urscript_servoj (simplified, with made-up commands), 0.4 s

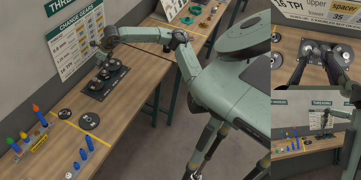R joints 35 103 -75 98 -90 84 38, 791 175 168, 36 19 -92, 45 -89 -1, 29. Torso joints 617. Base. Camera -24 648 1015, 48 -44 -76, -68 -73 0
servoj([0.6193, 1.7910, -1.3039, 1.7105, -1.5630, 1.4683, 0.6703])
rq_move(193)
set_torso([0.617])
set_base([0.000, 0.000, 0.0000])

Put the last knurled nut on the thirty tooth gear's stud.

servoj([0.6895, 1.7245, -1.3473, 1.7054, -1.6287, 1.4296, 0.6266])
rq_move(220)
